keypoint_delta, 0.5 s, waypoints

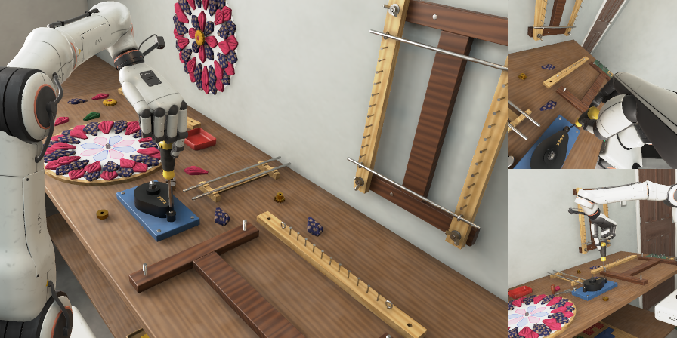R -172 495 930, 4 100 -1, 74 -4 -67, 12, tips 24 43 176, 22 89 178, 9 64 89, -14 62 79, -31 59 72. Base. Camera 1524, 3 50 86, 100 -5 0

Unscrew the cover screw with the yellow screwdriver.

R502505496503500489495501528t502535487i507464485m500500500r500500500l501499501 B500500500
